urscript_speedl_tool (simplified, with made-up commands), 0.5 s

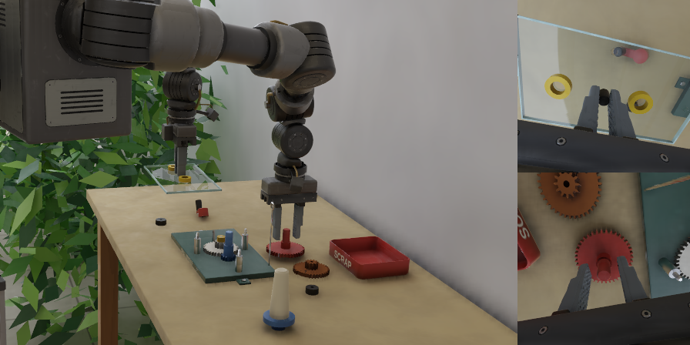R 88 575 1635, 0 100 0, -94 0 -34, 35. L -166 518 1899, 0 100 0, 34 0 -94, 13. Base. Camera 627, 1 26 97, 100 -5 0

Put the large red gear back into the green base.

right: speedl(in_tool([0.000, 0.000, 0.002, 0.00, 0.00, 0.00]), a=5)
right: rq_move(255)
left: speedl(in_tool([0.000, 0.000, 0.000, 0.00, 0.00, 0.00]), a=5)
left: rq_move(255)
set_base([0.000, 0.000, 0.000])
